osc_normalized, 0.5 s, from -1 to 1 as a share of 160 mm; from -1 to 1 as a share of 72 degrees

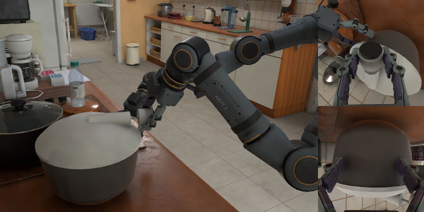R 675 171 954, 23 84 -49, -97 26 0, 98. L 571 219 1051, 52 -27 -81, -41 76 -51, 44. Camera 350 905 1371, 25 -89 -37, -96 -27 2

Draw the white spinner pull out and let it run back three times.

[0.000, 0.000, 0.000, 0.000, 0.000, 0.000, -0.83, 0.000, 0.000, 0.000, 0.000, 0.000, 0.000, 0.36]
